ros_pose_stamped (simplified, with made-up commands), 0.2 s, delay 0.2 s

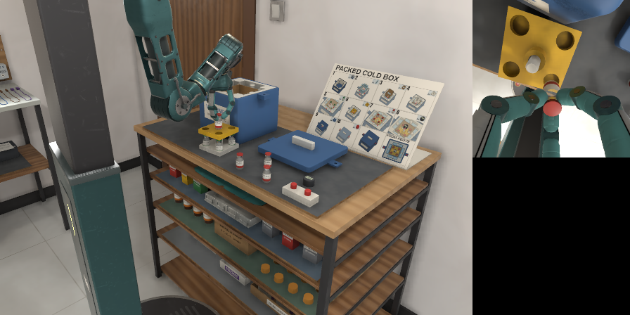R 357 150 1014, 0 0 -100, 5 -100 0, 14, tips 0 -14 152, 14 8 152, -15 8 152. Base. Camera -265 -881 1438, 50 75 -44, 83 -56 0
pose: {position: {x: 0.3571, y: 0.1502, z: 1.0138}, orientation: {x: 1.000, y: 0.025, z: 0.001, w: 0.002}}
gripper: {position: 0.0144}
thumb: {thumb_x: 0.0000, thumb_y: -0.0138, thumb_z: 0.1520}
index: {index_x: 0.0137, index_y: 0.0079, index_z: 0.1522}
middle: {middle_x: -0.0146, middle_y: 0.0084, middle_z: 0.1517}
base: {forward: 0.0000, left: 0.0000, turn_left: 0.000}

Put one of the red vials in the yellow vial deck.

pose: {position: {x: 0.3575, y: 0.1513, z: 0.9930}, orientation: {x: 1.000, y: 0.029, z: 0.003, w: 0.008}}
gripper: {position: 0.0004}
thumb: {thumb_x: 0.0000, thumb_y: -0.0021, thumb_z: 0.1459}
index: {index_x: -0.0023, index_y: -0.0015, index_z: 0.1428}
middle: {middle_x: 0.0005, middle_y: -0.0001, middle_z: 0.1433}
base: {forward: -0.0001, left: 0.0000, turn_left: 0.000}
